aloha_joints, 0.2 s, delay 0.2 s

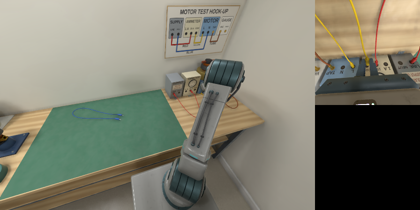R joints 41 34 -8 88 39 44 -72, 555 -407 94, 50 0 -87, 0 100 0, 11. Torso joints 413. Base. Camera 2 126 609, 69 -21 -69, -29 -96 0
[0.724, 0.590, -0.132, 1.535, 0.677, 0.764, -1.257, 0.10, 0.413, 0.000, 0.000, 0.000]

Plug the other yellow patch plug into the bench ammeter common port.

[0.701, 0.699, -0.123, 1.434, 0.680, 0.732, -1.225, 0.00, 0.413, 0.000, 0.000, 0.000]
